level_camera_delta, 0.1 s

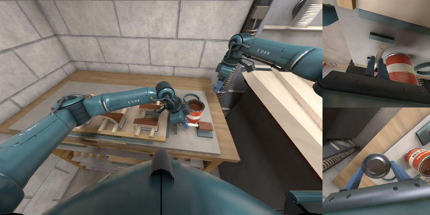R 311 336 482, 0 100 0, -60 0 -80, 79. L 117 416 292, 50 86 -6, 13 0 99, 10. Base. Head 0 46. Camera 483, 0 72 69, 100 0 0

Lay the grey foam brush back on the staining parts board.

R500500500500500500490 L500505500500500500490 B500500500 E501500
